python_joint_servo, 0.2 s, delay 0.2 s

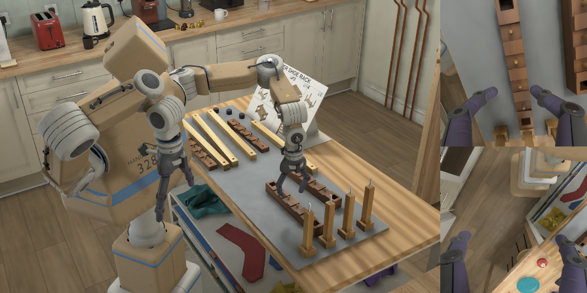R joints 146 28 -100 117 -84 51 87, 283 -200 409, 0 0 -100, 0 100 0, 126, tips 0 -74 146, 0 74 147. L joints 97 38 -114 94 -70 4 13, 407 310 109, 0 0 -100, 68 74 0, 49, tips 0 33 146, 0 -32 147. Torso joints 629. Base. Camera 854 -1003 1161, -41 74 -53, 89 45 -5
right.servo_j([2.541, 0.492, -1.743, 2.034, -1.459, 0.888, 1.519])
right.gripper.move(0.126)
right.move_thumb(0.000, -0.074, 0.146)
right.move_index(0.000, 0.074, 0.147)
left.servo_j([1.701, 0.665, -1.993, 1.639, -1.221, 0.072, 0.225])
left.gripper.move(0.049)
left.move_thumb(0.000, 0.033, 0.146)
left.move_index(0.000, -0.032, 0.147)
torso.move(0.629)
base.move(0.000, 0.000, 0.000)

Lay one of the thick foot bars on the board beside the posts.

right.servo_j([2.534, 0.494, -1.742, 2.042, -1.454, 0.880, 1.527])
left.servo_j([1.685, 0.687, -1.998, 1.619, -1.211, 0.067, 0.308])
left.gripper.move(0.050)
left.move_thumb(0.000, 0.034, 0.147)
left.move_index(0.000, -0.033, 0.147)
torso.move(0.632)
